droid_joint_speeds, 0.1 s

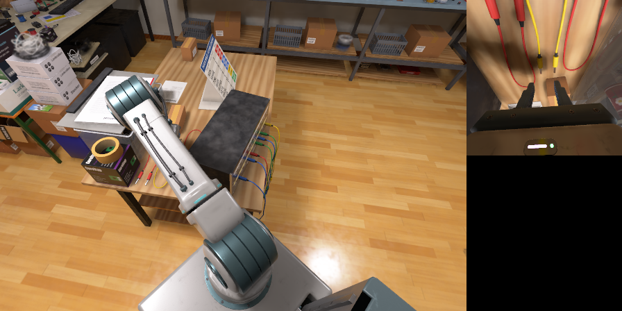R joints 3 65 -15 82 -29 13 73, 704 -216 831, 32 -39 -87, 79 62 1, 40. Torso joints 611. Base. Head -44 52. Camera -22 97 1615, 44 -43 -79, -70 -72 0

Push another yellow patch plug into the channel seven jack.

[-0.05, 0.22, -0.07, -0.11, 0.05, -0.10, 0.06, 0.64, 0.001, 0.000, 0.000, 0.00, 0.00, 0.00]
